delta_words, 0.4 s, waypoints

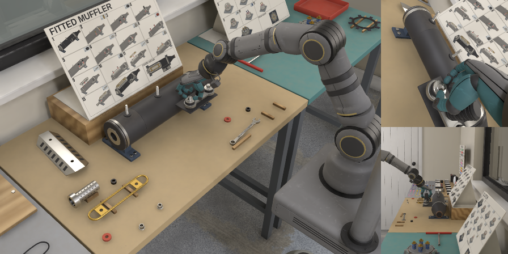R -1 894 1161, 0 100 0, -95 0 31, 9, tips 14 24 91, 15 55 92, 5 37 63. Base. Camera 1828, 0 66 75, 100 0 0

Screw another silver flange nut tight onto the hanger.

R near 1 ccw 9 close 2t500502500i500497500m500501500 B500500500
